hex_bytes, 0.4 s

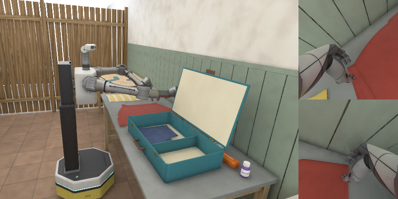R 351 634 1636, 0 100 0, 100 0 0, 44, tips 14 21 134, 25 81 135, 6 81 135, -11 82 131. L 94 634 1989, -1 100 0, -94 0 -34, 45, tips 14 -20 134, 25 -81 135, 6 -81 136, -11 -82 131. Base. Camera 685, 1 30 95, 100 -5 0

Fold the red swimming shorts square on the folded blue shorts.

81482193780080080092C8008008008008008008008008008008008007F47EC938800800800909800800800800800800800800800800800800800800800
